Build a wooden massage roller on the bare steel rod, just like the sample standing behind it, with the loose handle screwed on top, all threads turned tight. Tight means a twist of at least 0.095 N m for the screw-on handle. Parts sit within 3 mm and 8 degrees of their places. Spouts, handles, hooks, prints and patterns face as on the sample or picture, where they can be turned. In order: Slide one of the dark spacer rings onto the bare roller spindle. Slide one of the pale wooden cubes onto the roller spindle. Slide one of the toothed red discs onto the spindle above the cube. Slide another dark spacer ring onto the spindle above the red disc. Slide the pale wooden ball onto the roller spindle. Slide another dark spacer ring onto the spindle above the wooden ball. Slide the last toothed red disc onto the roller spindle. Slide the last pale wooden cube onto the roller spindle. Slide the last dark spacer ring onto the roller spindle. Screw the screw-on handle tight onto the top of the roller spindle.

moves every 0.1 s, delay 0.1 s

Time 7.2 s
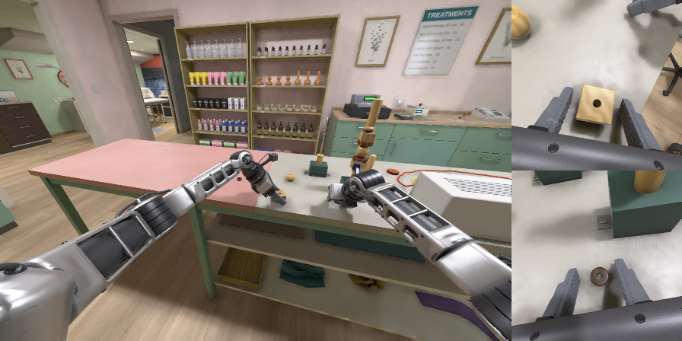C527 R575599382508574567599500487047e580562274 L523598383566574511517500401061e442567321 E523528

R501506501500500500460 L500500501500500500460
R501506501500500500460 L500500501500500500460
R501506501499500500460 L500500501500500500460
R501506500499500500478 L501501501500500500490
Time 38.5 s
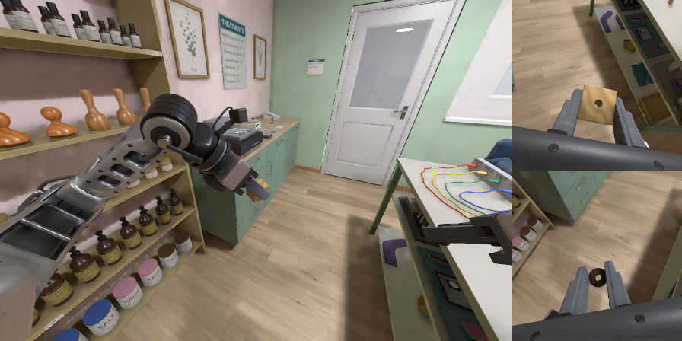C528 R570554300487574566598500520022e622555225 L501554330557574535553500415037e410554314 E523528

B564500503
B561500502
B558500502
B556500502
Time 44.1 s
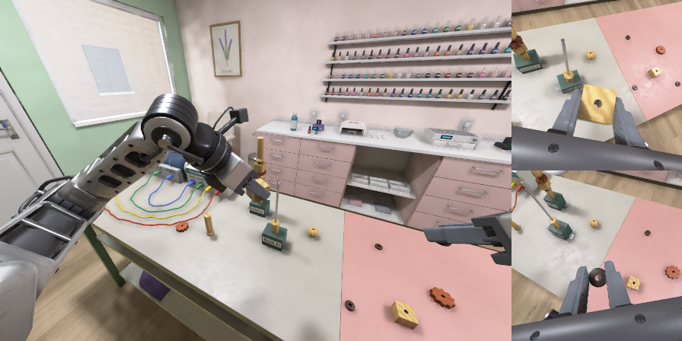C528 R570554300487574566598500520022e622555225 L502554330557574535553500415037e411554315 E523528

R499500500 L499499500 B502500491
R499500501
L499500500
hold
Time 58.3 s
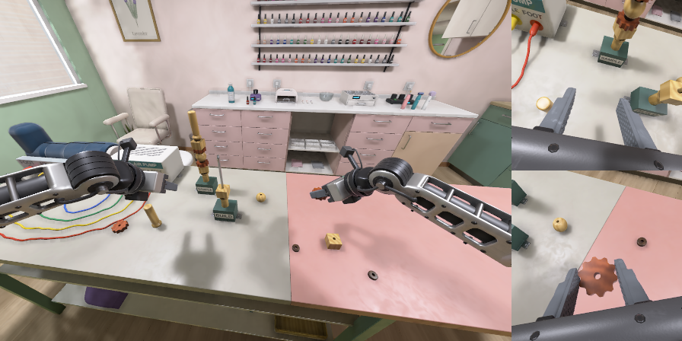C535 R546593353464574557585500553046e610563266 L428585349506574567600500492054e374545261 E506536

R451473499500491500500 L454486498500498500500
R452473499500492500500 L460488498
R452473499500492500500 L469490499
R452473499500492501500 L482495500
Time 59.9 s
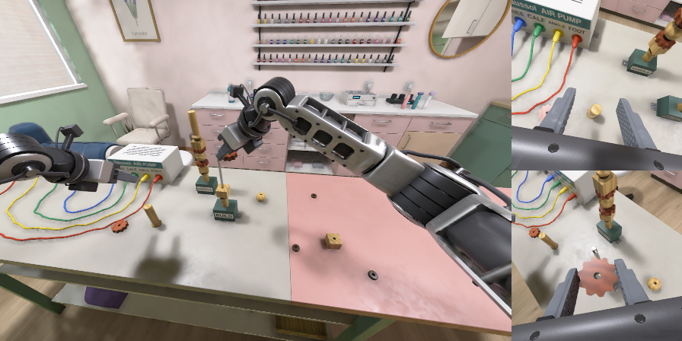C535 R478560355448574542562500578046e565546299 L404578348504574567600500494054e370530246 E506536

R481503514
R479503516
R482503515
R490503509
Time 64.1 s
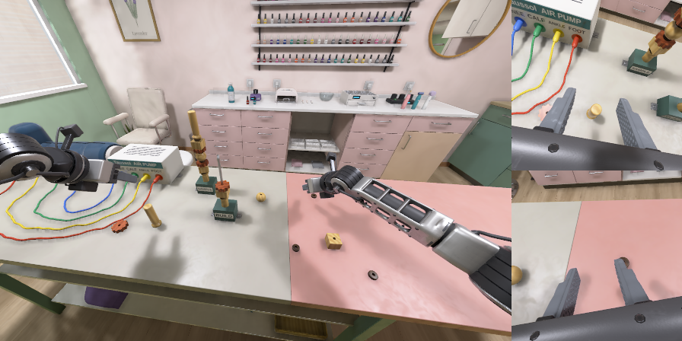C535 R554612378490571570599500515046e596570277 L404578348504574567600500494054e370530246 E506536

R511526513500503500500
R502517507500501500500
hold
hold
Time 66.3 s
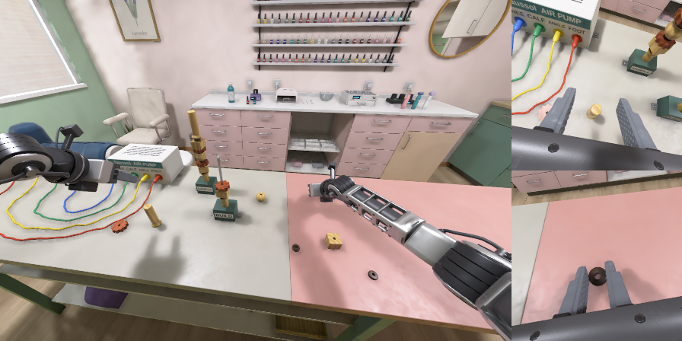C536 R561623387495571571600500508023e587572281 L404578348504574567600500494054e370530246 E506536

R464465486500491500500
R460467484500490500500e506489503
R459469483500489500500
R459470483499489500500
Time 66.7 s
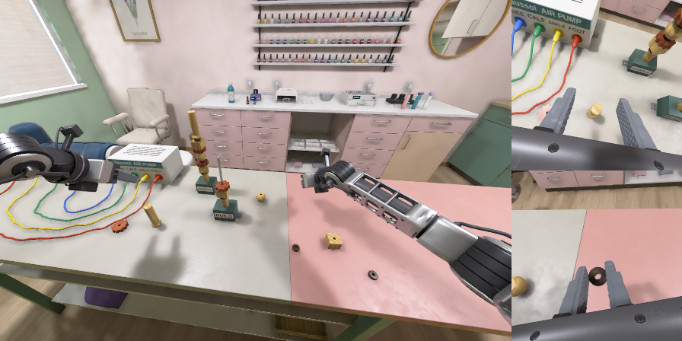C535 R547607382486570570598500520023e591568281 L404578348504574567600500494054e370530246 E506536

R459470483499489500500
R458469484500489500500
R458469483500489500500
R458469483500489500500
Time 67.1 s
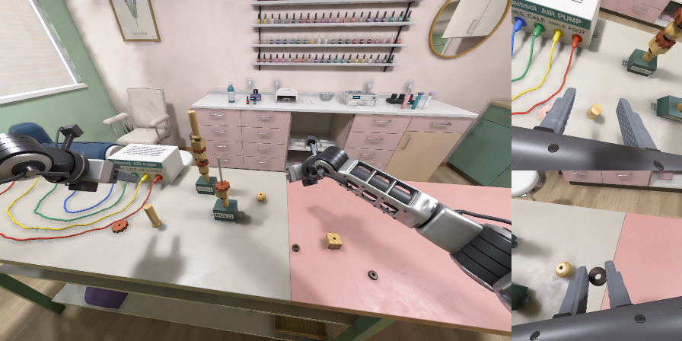C535 R529594374475571566594500535023e590564284 L404578348504574567600500494054e370530246 E506536

R459469483500489501500
R459469483500489501500
R459469483500489500500
R459469483500489500500
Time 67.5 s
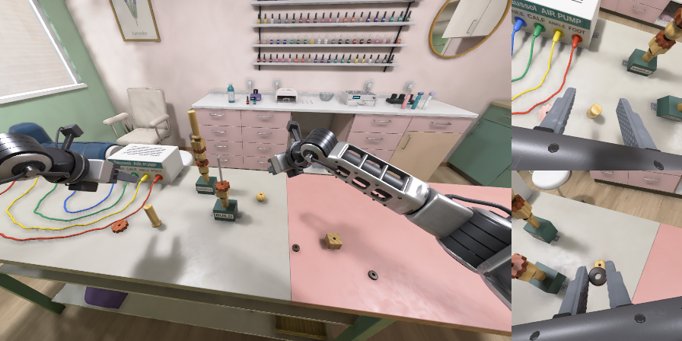C535 R511581367464571561586500550023e585560289 L404578348504574567600500494054e370530246 E506536

R459469483500489500500
R459469483500489500500
R458472485500490500500
R457476488500492500500
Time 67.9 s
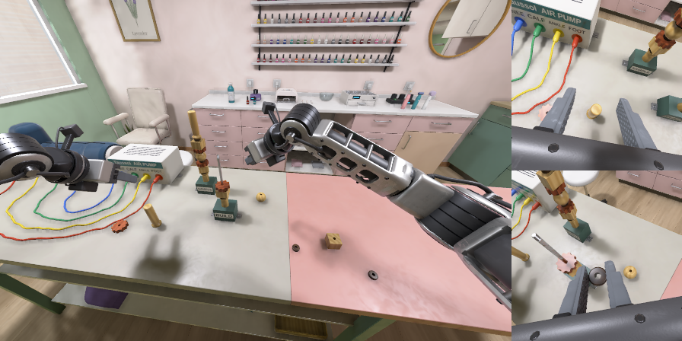C535 R491566358454571554576500565023e573552296 L404578348504574567600500494054e370531246 E506536

R459485494
R466495500500498500500
R480499502
hold
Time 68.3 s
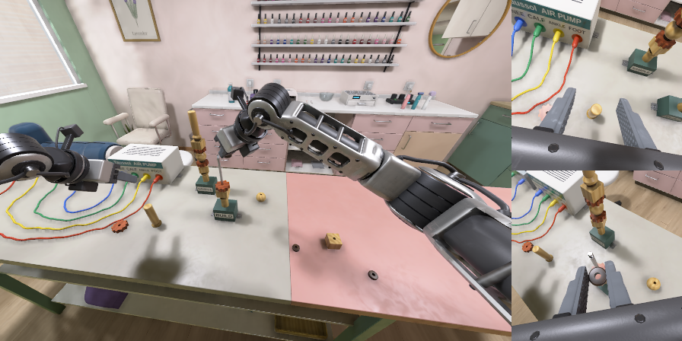C535 R476561356451571551572500570023e563548299 L404578348504574567600500494054e370531246 E506536

R500500500
hold
hold
hold
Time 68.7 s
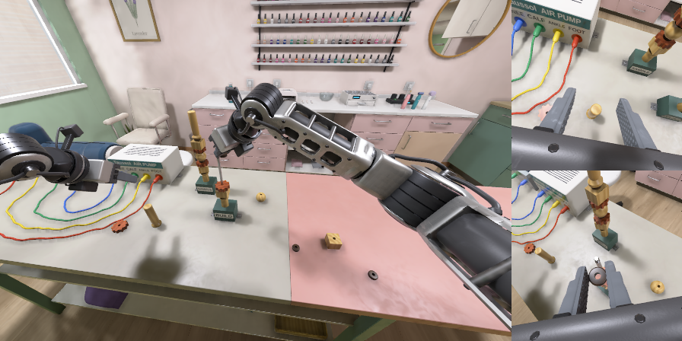C535 R474561356451571551572500570023e562548299 L404578348504574567600500494054e370530246 E506536

R492501509
R484503517
R486505514
R494506506
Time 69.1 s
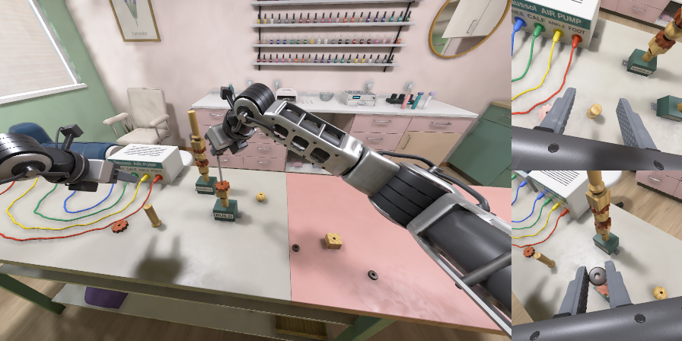C536 R470561361451571550571500570023e558547299 L404578348504574567600500494054e370530246 E506536

R499507502
R500507500
R499504500
hold
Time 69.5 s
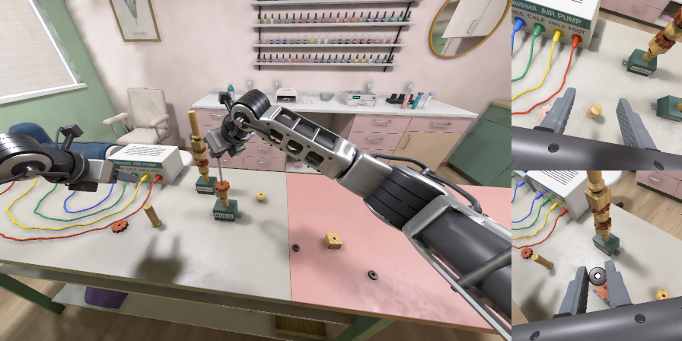C536 R469564362451571551572500570023e556548299 L404578348504574567600500494054e370530246 E506536

hold
hold
R500513500
R500528500
R501540500
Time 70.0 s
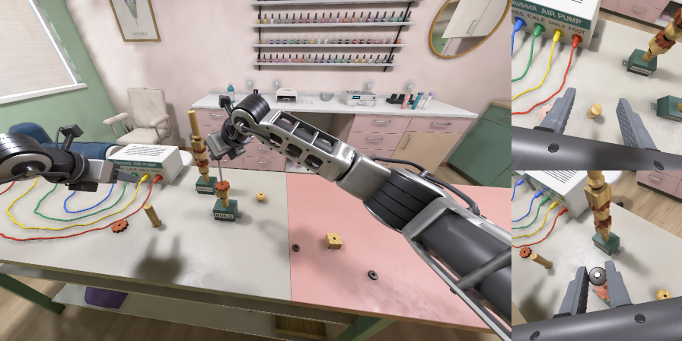C535 R469568362451571551572500570023e556549299 L404578348504574567600500494054e370530246 E506536

R501543500
R500541500
R500535500
R500525500
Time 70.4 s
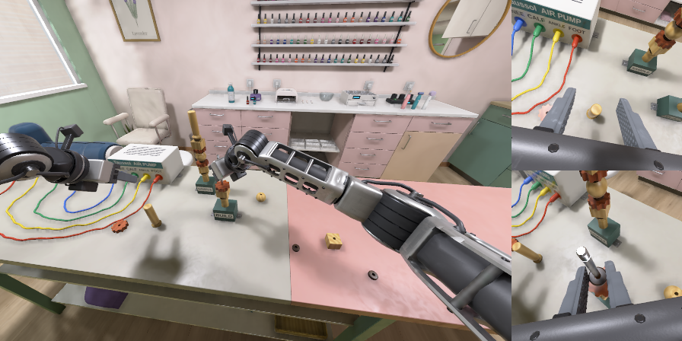C535 R469585362451571551572500570023e557558297 L404578348504574567600500494054e370530246 E506536

R500515500500500500518
R500507500
hold
R500500500
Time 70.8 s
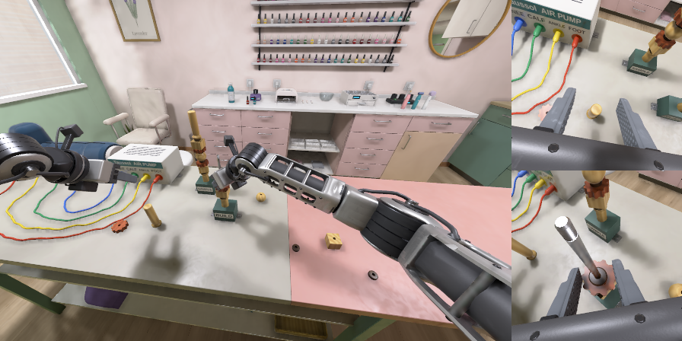C535 R469591362451571551572500570041e557562295 L404578348504574567600500494054e370530246 E506536

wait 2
R512494489 L513489495
R524491477500501500500 L527478491500501500500
R536498472499503500500 L536469488500502500500
R541509472498505499500 L539467487500502500500
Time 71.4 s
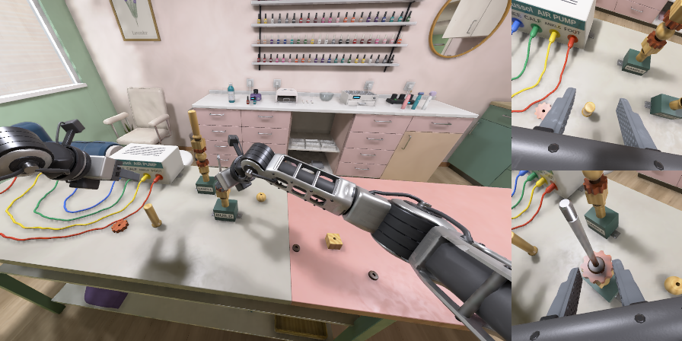C536 R474589357451571551572500569041e564562294 L409573346504574567600500494054e370531247 E506536

R544516473497506498500 L540466487500503500500
R545519474497506498503 L541466486500503500500
R545521474497506498500 L541466486499502500500e510517539
R545521474497506499500 L541466487499502500500e517515548
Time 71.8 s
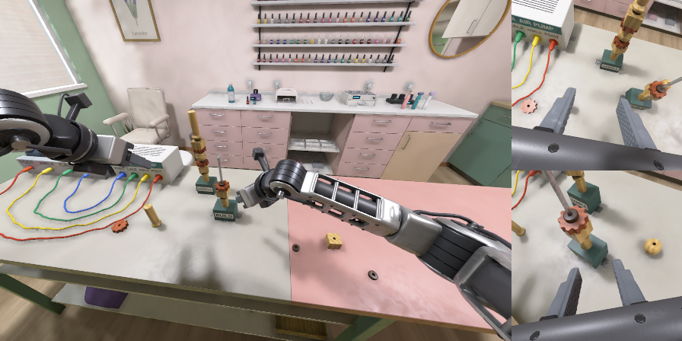C535 R493594345457573553577500564044e581568287 L426558340507574567599500490054e372537256 E506536

R545520474498506499500 L541466487500503500500
R545520475498506498500 L542468487500503500500
R544520475497506498500 L544470489500503500500e533492552
R544521475497507498503 L547475492499503500500e534478546
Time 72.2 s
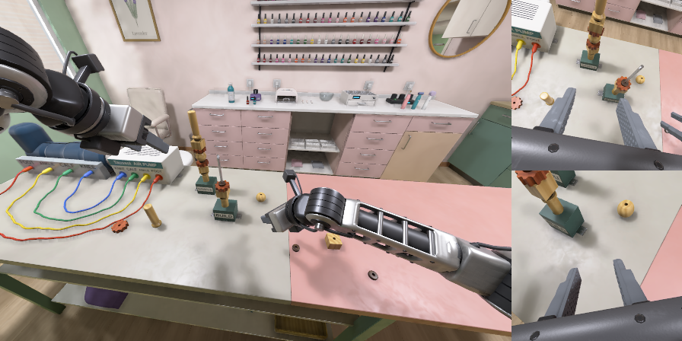C535 R512603334463576554583500556044e597571275 L444544334510574567599500486054e381542277 E506536

R543524476498507498500 L550484497499503500500
R539527479498505498500 L552493502500504500503e531468528
R523530490498503499500 L550507510500504500500e524469518
R507530501 L544520516501504500500e522487516
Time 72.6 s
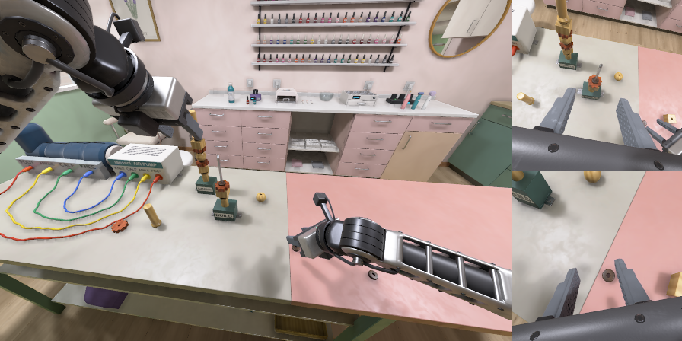C536 R530613324470578555588500548047e610571260 L466536333513575565598500481056e396531295 E506536

R500520504 L536533521500504499500
R500507502 L530540524500504499500
R500501500 L524543525500503499500
L519545526500503499500
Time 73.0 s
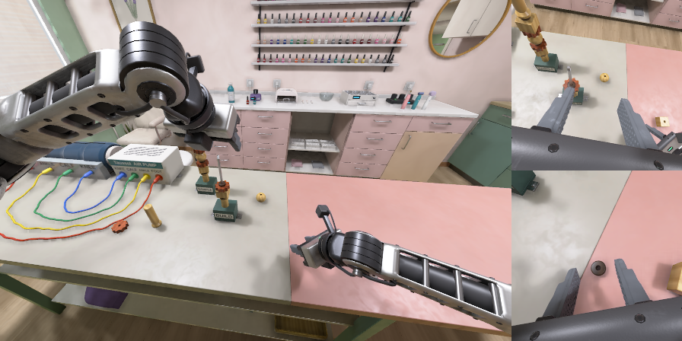C536 R532622324471579554588500548047e610573258 L482548341516574565597500476057e405531301 E506536

L516547527500503500503
L514548527
L514548526500502499500
L513547526501503499500
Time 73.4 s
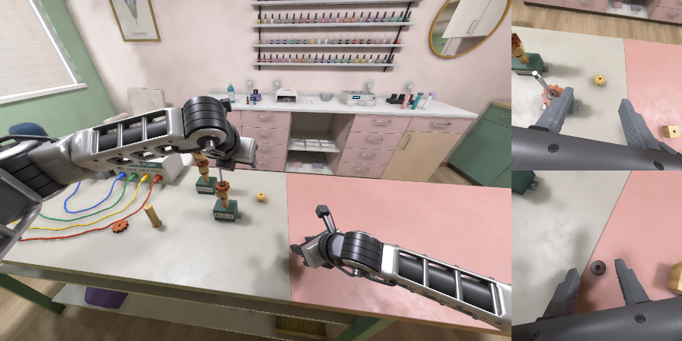C535 R532622324471579554588500547047e610573258 L490568352518575564596501473060e411541304 E506536

L513548527501503500500
L513548527500502500500e514520502
L513548526500502500500e516519502
L513548526500502500503e518520501
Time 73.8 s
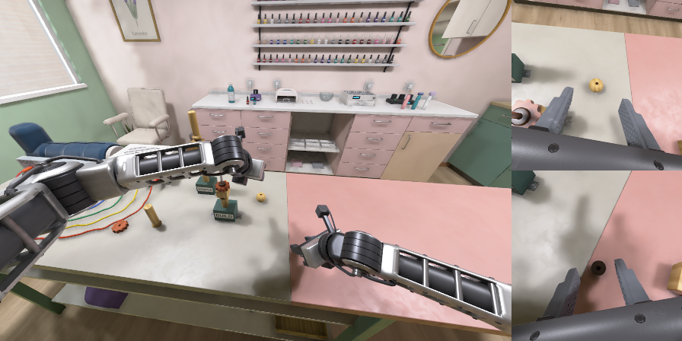C535 R532622324471579554588500547047e610573258 L496587363520575564595500469060e417551305 E506536

L512548526500502499500e521521501
L511548525500502499500e521521499
L507544520e519519498
L504537514501501500500e516515498
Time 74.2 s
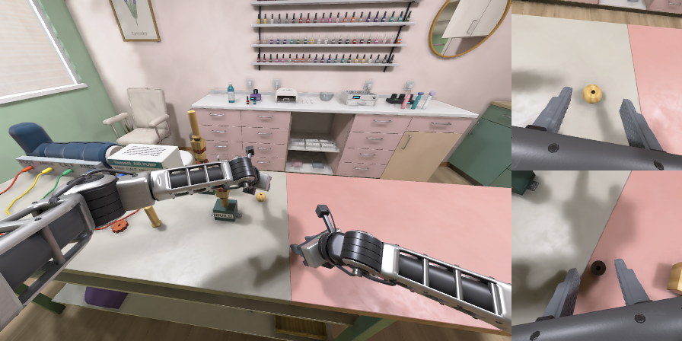C536 R532622324471579554588500547047e610573258 L502607374522575563594500467063e426558306 E506536

L501522508
hold
hold
hold
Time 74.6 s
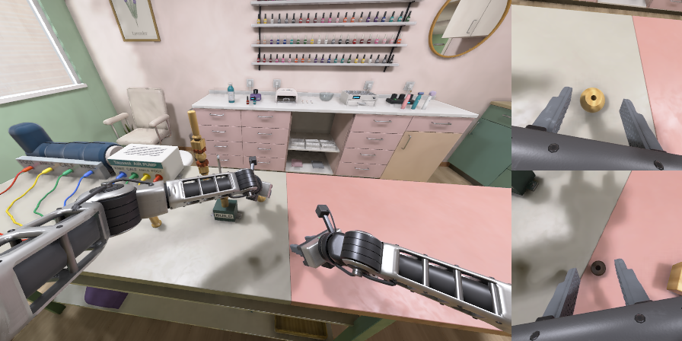C536 R532622324471579554588500547047e610573258 L504617378523574563594500466063e431562306 E506536

hold
hold
L499501500
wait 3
L501510504
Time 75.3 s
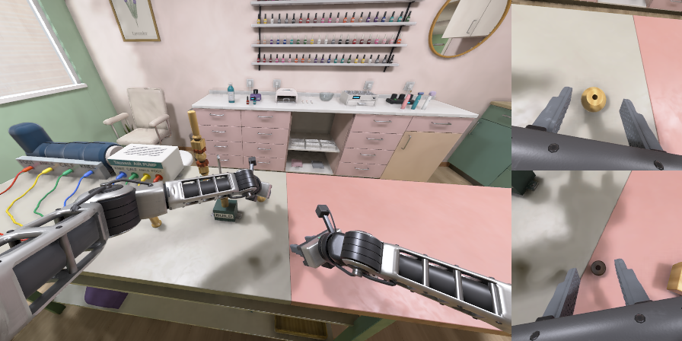C535 R532622324471579554588500547047e610573258 L503617378523574563594500466063e431563306 E506536

L502519508
L503522508
L503519507
L502516505
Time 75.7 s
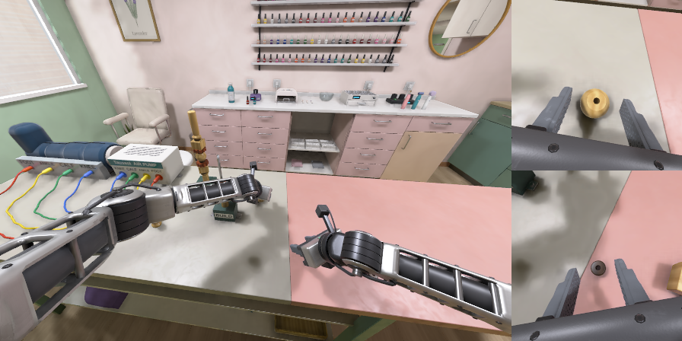C536 R532622324471579554588500547047e610573258 L504624381523574563594500466063e434565305 E506536

L501512503
L500506502
L500502500
hold
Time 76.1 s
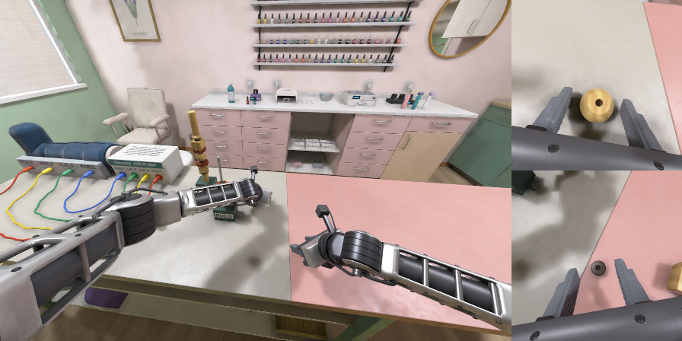C535 R532622324471579554588500547047e610573258 L504629382523574563594500466063e438567305 E506536

L500500500499500500460
L500500500499500500460
L500500500500500500460
L500500500500500500490
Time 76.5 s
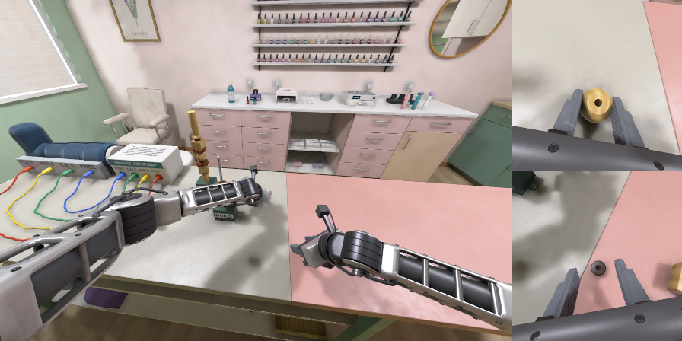C535 R532622324471579554588500547047e610573258 L505629382523575563594500466036e438567305 E506536

L500500500500500500490
L500500500500500500490
hold
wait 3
L500482500
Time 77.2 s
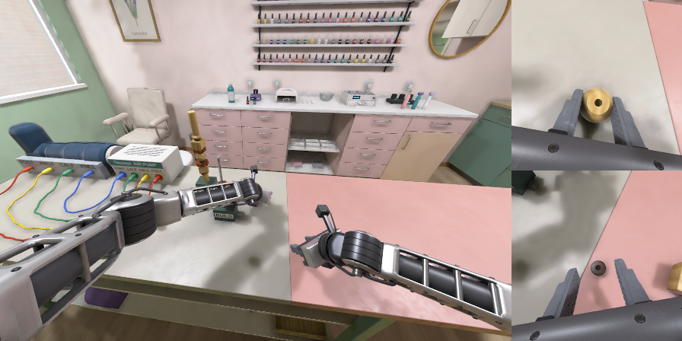C535 R532622324471579554588500547047e610573258 L505629382523575563594500466036e438567305 E506536

L501465498
L505454490500501500500
L509453482500502500500
L512452476500503500500
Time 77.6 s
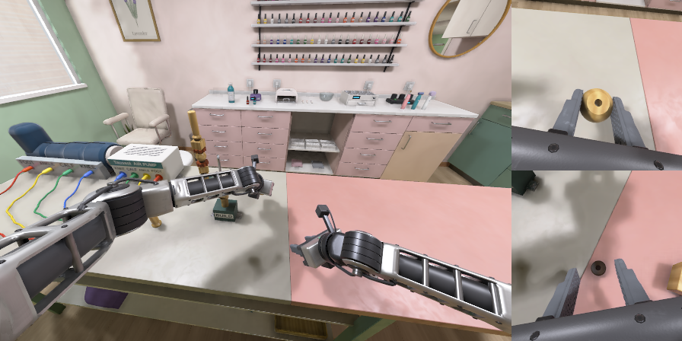C536 R532622324471579554588500548047e610573258 L506614379524574563594500465036e434563306 E506536

L511454473500503500500e489479505
L504454473500503500500
L494454474500503500500
L483456476499503500500
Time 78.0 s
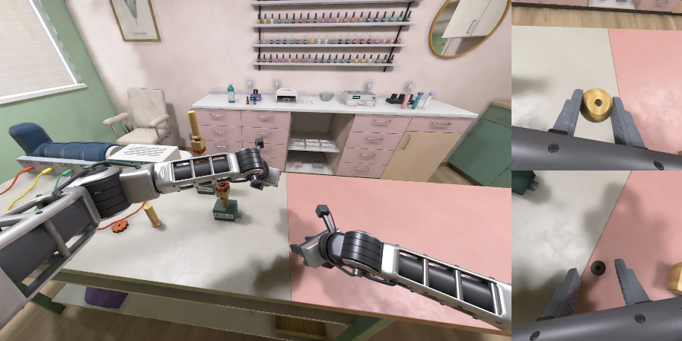C535 R532622325471579554588500548047e610573258 L509594368526574562592500461036e428554308 E506536

L474459479499503500500
L466463482500503500500
L461465485500503501500
L458468486
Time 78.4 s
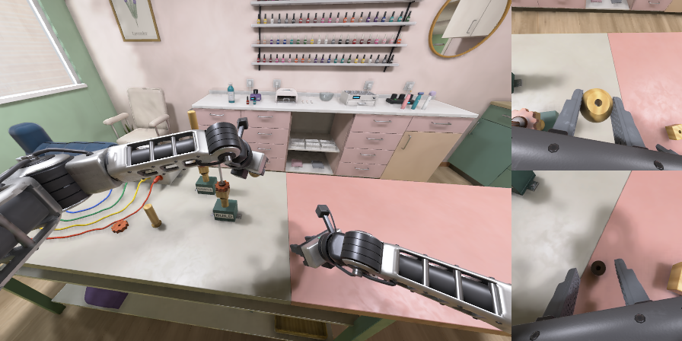C535 R532622324471579554588500548047e610573258 L495575358529574561590500456036e410545304 E506536

L457469487499502500500
L456470488e461483475
L456472489500502500500
L459480492
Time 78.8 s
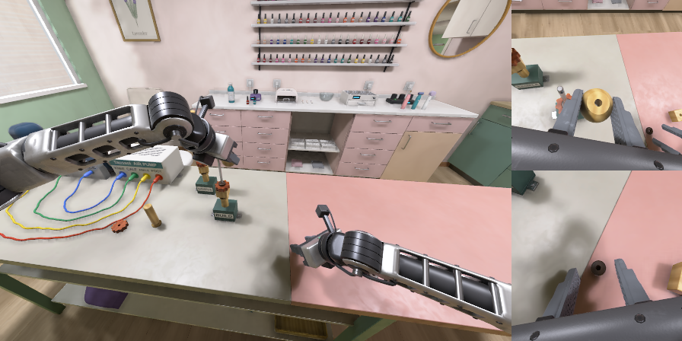C535 R532622324471579554588500548047e610573258 L478563353530574560589500454036e398539296 E506536

L465489496
L480497499
L493500500
hold
